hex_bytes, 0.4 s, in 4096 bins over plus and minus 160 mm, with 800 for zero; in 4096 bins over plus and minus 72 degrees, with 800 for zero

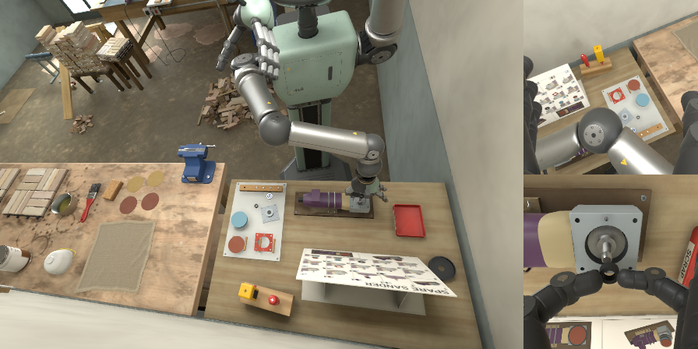R 195 978 420, 3 100 -1, 100 -3 -4, 11, tips 0 -16 129, 23 85 143, 0 13 131, -23 82 144. L -122 380 506, -35 61 -71, -83 15 53, 126, tips 0 76 145, 23 -74 147, 0 -74 147, -23 -74 147. Base. Camera 1087, -18 85 49, 98 21 0

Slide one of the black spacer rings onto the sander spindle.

81280182280C80B801FFF800800800800800800800800800800800800800800800800800800000800800800800800800800800800800800800800800800
